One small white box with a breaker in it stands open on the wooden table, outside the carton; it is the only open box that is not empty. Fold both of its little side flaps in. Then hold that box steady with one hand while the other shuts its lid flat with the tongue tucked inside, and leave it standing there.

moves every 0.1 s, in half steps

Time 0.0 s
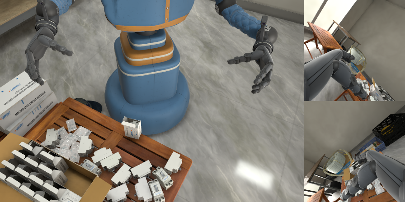C550 R423615382568524431427524437096t517487622i529606624m506607625r482607621e400621505 L570627387412515456455502589096t517513622i529394624m506393625r482393621e581632504

R501498502 L501498502
hold
Lr501511502
Lr504542495
L498496501r505563468
Lr504553450
Lr501526455
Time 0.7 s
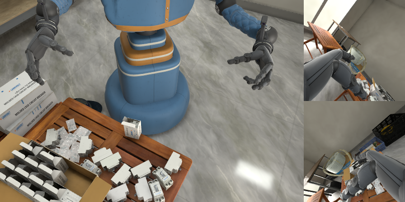C550 R423615382568524431427524437096t517487622i529606624m506607625r482607621e400621505 L570627387412515456455502589096t517513622i529394624m506393625r487455594e581632504

hold
Lr500502492
Lr500500495
Rm500498500 Lr500499496
Rm500481499r501490501
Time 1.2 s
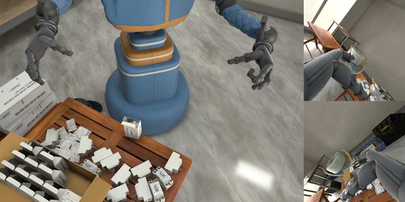C550 R423615382568524431427524437096t517487622i529606624m506607625r482607621e400621505 L570627387412515456455502589096t517513622i529394624m506393625r487460568e581632504

Rm500456486r504458495
Ri500499500m500444464r505437468
Rm500457457r504447448
Rm500480468r501474453
hold
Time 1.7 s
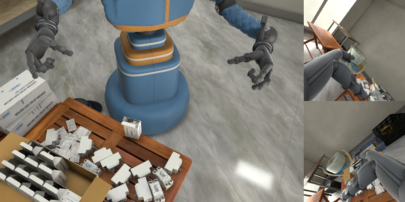C550 R423615382568524431427524437071t517487622i529605624m506545583r487540575e400621505 L570627387412515456455502589096t517513622i529394624m506393625r487460567e581632504

Rm500498493r500500492
Ri500499501m500500495r500500497 Lt500499500
R506498498499496503500t500506502i499489502m500500496 L485498495501504497500t500494502i499506501m500506500
R515500494499492507500t500511502i498483502 L463498485501508493500t500489502i499511501m500512500
R528504488500486511500t500512501i499486500 L439500473502514488500t500486502i499511501m500512500
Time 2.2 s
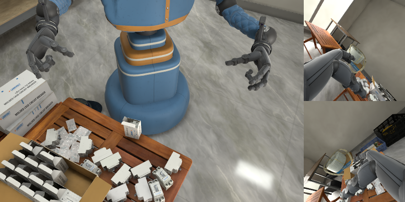C550 R424615381569526433428522434061t517492623i528595626m506544575r487540567e399621504 L566627385411518458458503591092t517508624i528400625m506399625r487460567e581632502

R538510486499480513500t500512500i499491499 L421504466503518486500t500489500i499512500m500512500
R541514485500478515500t500510500i499491500 L412504461504520483500t500491499i499512500m500512500
R543516484500480515500t500512500i500494500 L410506460504520483500t500491499i499511500m500512500
R544522482500480515500t500506500i500495500 L410508462504520483500t500497500i500499500m500503500
R544524482498478516500t500504500i500496500 L410512462504520483500t500489500i500504500m500504500r500500499
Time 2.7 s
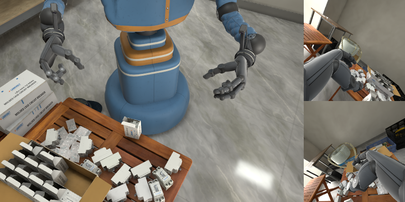C550 R436620376577536447439513421037t517509624i527582625m506544575r487540567e392621494 L542630375408532477477505597060t517492623i527416625m506416625r487460567e578631486

R543528484498478516500t500503500 L410512460504520483500t500497500i500503500m500503500r500500501e497480430
R543532484500480515500i500498500 L408512462504520483500t500496500i500504500m500505500r500500501e510470424
R545534483500480515500 L413514463502520484500t500498500i500501500m500502500r500500501e513462421
R545534483500478515500i500497500 L412516461502520484500t501485499i500507500m500507499r500500498e508454414
R545538483501478517500t500507499i499491499m500500498r500501498 L412520461504520483500t500499500i500502500m500501500r500500499e485454413
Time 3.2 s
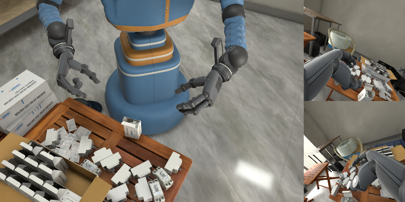C550 R448630372580546461454505411033t517512624i526579625m506544575r487540567e387620481 L519635366411546494496504600051t517487624i527418625m506419625r487460567e579622465

R543540484501480517500t500501500i500499500m500499500r500501500 L413520463504520483500t500493499i500505499m500504499r500500499e455458419
R540538486499482513500i500503500m500500501 L421516466503516486500t499507500i500498499m500497500r500500501e443462431
R532530489498484512500t500498500m500500501r500500501 L436512472502512488500i500498500
R521518493499490507500 L461508484501508493500
R508504499501496502500 L485500495
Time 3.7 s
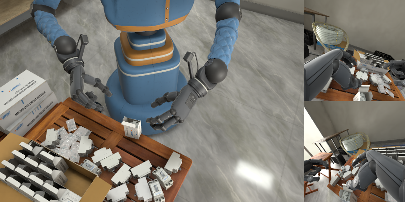C550 R458641368578557475470499405031t517514623i526578625m506544575r487541567e386620470 L497641356418557510513500599049t517486623i527420625m506420624r487460567e567612448

L499496503499500498500
R501496502
hold
hold
R502496504
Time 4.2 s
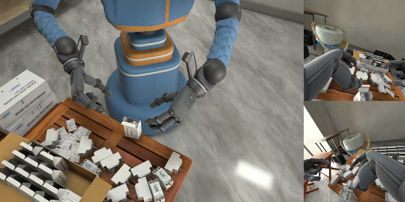C550 R459641368578557476470500405031t517514623i526579625m506544575r487541567e386620469 L497641356419558510513500599050t516486623i527420625m506420624r487460567e566612448

R503494503 L503494503
hold
hold
hold
R502502504 L502502504e495506498
R501516502501500502500e512526502 L501516502e489526500
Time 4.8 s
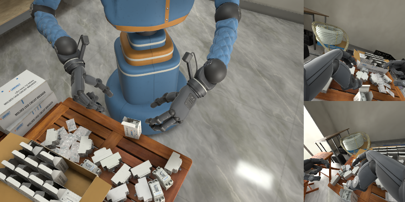C550 R459642368578557476470500405031t517514623i526579625m506544575r487541567e386620469 L498642356419558510513500599050t516486623i527420625m506420624r487460567e567613448

R501532502e520546507 L499534503501500502500e488548498
R501544502e523554508 L499546503503500501500e489558500
R501552502e523554508 L501552502e488558498
R501544502e517548504 L501544502e495554498
R501538502500500500500e513546501 L502536504e499554498
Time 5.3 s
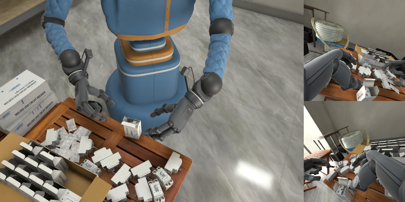C550 R459655368578558476470500404031t517514623i526579625m506544575r487541567e392634472 L497655356419557511513499599050t516486623i527420625m506420624r487460567e564628449

R501536502e512544502 L502534504e499554498
R501534502e512544502 L501534502e500552496
R501532502e512544502 L501532502e500552496
R501528502e514544503 L501528502e500552496
R501516502e513540501 L501516502498500501500e500546496
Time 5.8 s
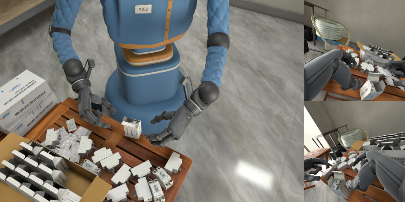C550 R459665368578558476470501405031t517514623i526579625m506544575r487541567e395646473 L497665356419557511513499599050t516486623i527420625m506420624r487460567e565643449

R501502502497500499500e511524500 L501500502e498524496
Le497504497
hold
R501500502
hold
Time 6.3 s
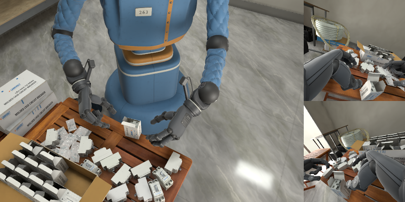C550 R459665368578557475470500405031t517514623i526579625m506544575r487541567e396649474 L497665356419557510513500599050t516486623i527420625m506420624r487460567e564647449

R506500500 L494500502t500503500i500497500m500497500
R520512492 L468512502t500505500i500495500m500495500e495492489
R534522484501500502500 L447522503499500498500e497488482
R538516486 L452516505e499490483
R533506491 L465506510e502492488
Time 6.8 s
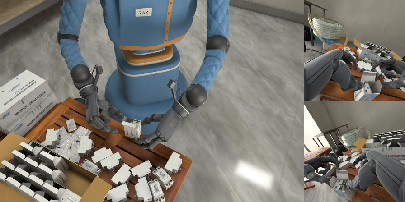C550 R466669365578558476470500405031t517514623i526579625m506544575r487541567e402652471 L488669357419558511513500599059t516491623i527415625m506415624r487460567e564645446

R529502492 L474502511e500494494
R524502494 L478502509e496496495
R518502497 L483502507
R513500499 L490500508
R507496501498500501500 L497496514500504500500
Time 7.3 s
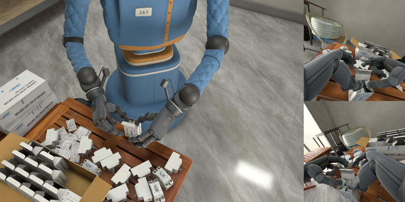C550 R471670363578558476470500405031t517514623i526579625m506544575r487541567e408655469 L483670359419558511513500599059t517491623i527415625m506415624r487460567e563645446

R503492503496500502500t500504500i500497500 L502494521500508500500
R507490506t500510500i499491500 L505494533500510500500
R509492505496500500500t500513500i499488500 L503500538500512500500t500498500
R506494504t500511500i499489500 L497514529500514500500t500494500i500502500m500502500r500500499
R503498503496500502500t500502500i500497500 L491528519501514502500t500496500i500503500m500503500r500501500
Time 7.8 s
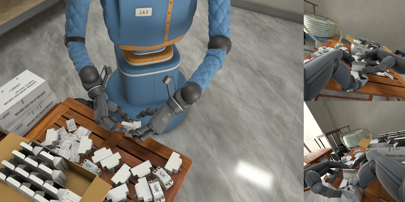C550 R472669364578557474470497405012t517526623i525566625m506544575r487541567e409655470 L483672367421558520524500597056t517488623i527416625m506416624r487460566e566646448

Rt500506499i499493498m500500498r500500498 L488534514501512502500t500492500i499508500m500508500r500501500
Rt500502500i500498500m500500501r500499500 L490530513500510500500t500489500i499512500m500512500r500500501
Rt500501500i500497500m500499500 L495518509t500489500i499512500m500512500r500499500
Rt500505499i499494499m500500498r500500498 L500506504t500498500i500504500m500504500
Rt500499500i500499500m500501500r500501500 Lt501497500i500502500m500501500r500500499
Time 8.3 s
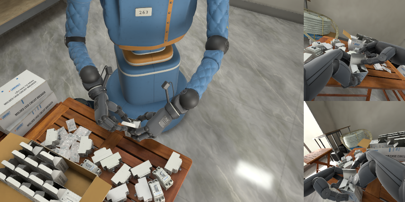C550 R472669364577558473470496405006t517530623i525561624m506543573r487540565e410656470 L481678369422558524529500596034t517478623i526427625m506427624r487459567e564646448

Rt500505499i500496499m500500499r500500499 Lt501493498i500504499m500503499r500500497
Rt500498501i501504501m500500502r500500502 Lt501488498i500506499m500505499
Lr500500497
Lt501489498i499507499m500506499r500500497
Lm500507499r500500497
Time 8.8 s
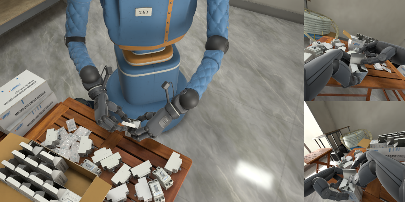C550 R472669364577558473470496405008t517529624i525564625m506544575r487540567e410656470 L481678369422558524529500596030t517476623i526429625m506429624r487460562e564646448

Lt501489498i499508499r500500497
Lr500500497
R502496504
R506494515 L501498502500502500500t501488497i500506498m500506498r500499497
R509492527
R510490530502502499500
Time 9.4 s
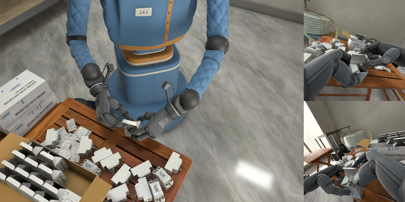C550 R473668368577558473470496405009t517528624i525564625m506544575r487540567e410655473 L481678369422558525530500595030t517476623i526430624m506429624r487459557e564646447

R510490530 Lr500499499
R510496528500500500500
R508500525
R506504519
R506504515
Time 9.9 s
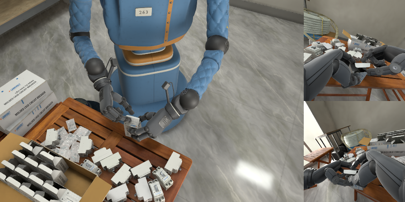C550 R476668374577558473470496405009t517528624i525564625m506544575r487540567e413655480 L481678369422558525530500595030t517476623i526429624m506429624r487458557e564646447

R504502509
R501498502
R499490492
R499484483
R498492484
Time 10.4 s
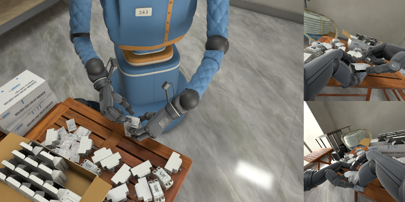C550 R476667372577557473470496405009t517528624i525564625m506544575r487540567e413655479 L481678369422558525530500595030t517476623i526429624m506429624r487458557e564646447

R498502490
R498506494
R498508496
R500508500
R502508504
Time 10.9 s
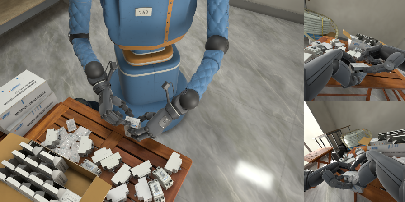C550 R475669371577557473470496405010t517527624i525564625m506544575r487540567e413656477 L481678369422558525530500595030t517476623i526429624m506429624r487458557e564646447

R502508504t499501500
R502506504t499502500
R502504504
R500504506
R501502508t500502499
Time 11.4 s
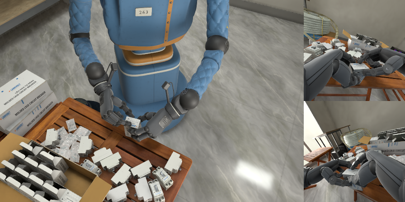C550 R476671371577557473470496405009t517528624i525564625m506544575r487540567e413655478 L481678369422558525530500595030t517476623i526429624m506429624r487458557e564646447

R503500512
R503496518
R505496522
R505500517t500499500
R502502510
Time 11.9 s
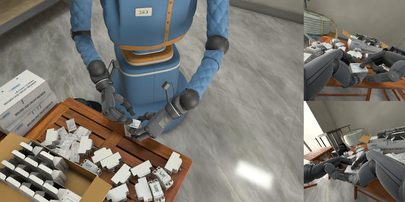C550 R476672376577557473470496405008t517530623i525564625m506544575r487540567e414655482 L481678369422558525530500595030t517476623i526429624m506429624r487458557e564646447

R502502504
R501496502
R501480502
R501466502
R501474502
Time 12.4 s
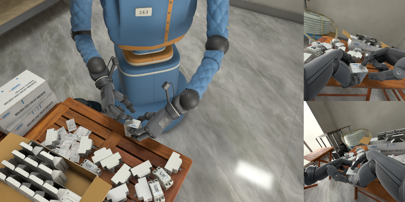C550 R476668376577557473470496405008t517529623i525564625m506544575r487540567e414655483 L481678369422558525530500595030t517476623i526429624m506429624r487458557e564646447

hold
R500496500
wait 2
R499496503 Lt500489498i500506499r500499500
R487488505 Lt500495499i500503500m500503499
R473478509t500496500i500503500 Lt500501500i500499500m500499500r500501500
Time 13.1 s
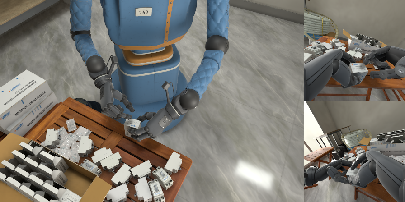C550 R476667376577557473470496405008t517529623i525564625m506544575r487540567e413654483 L481678369422558525530500595030t517476623i526429624m506429624r486457557e564646447

R464470513t500490500i501509500 Lr500501500
R459466515t500485500i501514500 Lt500501500i500498500m500498500
R457466516i501512500 Lt500502500i500498500m500498500
R459464515 L501496502t500503500i500497500m500497500
R464468513 L506492500t500510500i501491500m500492500r500501504
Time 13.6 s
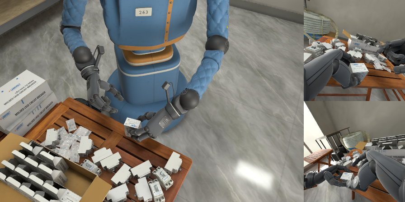C550 R464658380577558473470496405030t517514623i526578625m506544575r487540567e401649486 L481678369422558525530500595036t517479623i526426625m506426624r487458557e564646447

R470476512 L514486498t500512500i501489500m500489500r500501505
R483484507 L526478494r500500506
L537468491t500506500r500500506
L555456486r500501505
L570446480
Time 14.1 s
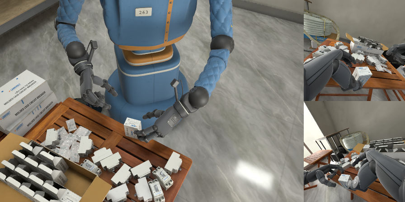C550 R460655381577557473470496405031t517513623i526579625m506544575r487540567e397646487 L490672366422558525530500595059t517491623i527416625m506415624r487459565e570644447

L574440480
L570444481
L543466489
L514486496
hold
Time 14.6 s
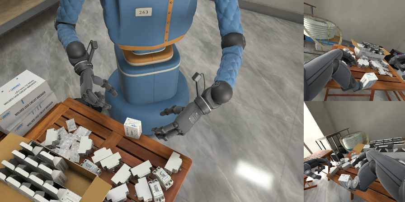C550 R460655381577557473470496405031t517513623i526579625m506544575r487540567e397646487 L504661362422558525530500595060t517492623i527415625m506415624r487460566e578641444

hold
hold
hold
L499498503
hold
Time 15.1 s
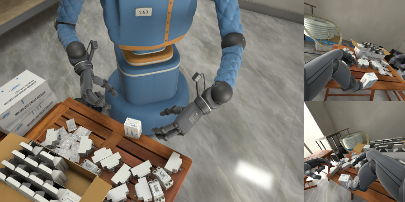C550 R460655381577557473470496405031t517513623i526579625m506544575r487540567e397646487 L504662362422558525530500595060t517492623i527415625m506415624r487460566e578641444

L499498503
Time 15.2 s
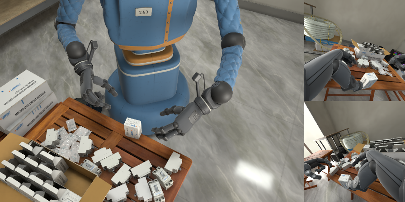C550 R460655381577557473470496405031t517513623i526579625m506544575r487540567e397646487 L504662362422558525530500595060t517492623i527415625m506415624r487460566e578641445

hold
hold
hold
hold
hold
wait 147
done
